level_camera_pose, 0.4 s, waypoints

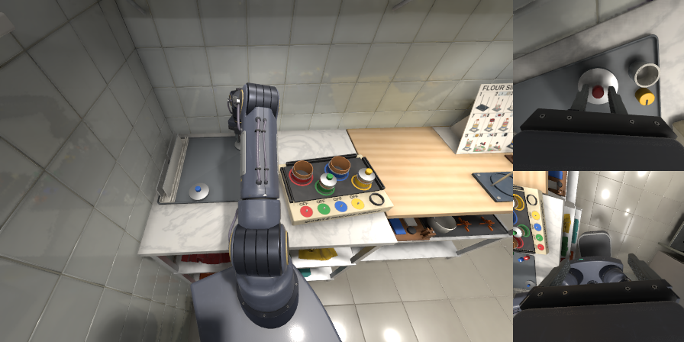R 399 253 -1, 0 100 0, 38 0 -93, 110. L -64 683 710, 0 100 0, 93 0 -37, 36. Base. Head 68 52. Camera 717, 0 79 61, 100 0 0
R600563250500600500538500407110 L484671427500600500593500463036 B500500500 E500500

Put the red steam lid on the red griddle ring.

L484671427500600500593500463018 E499500
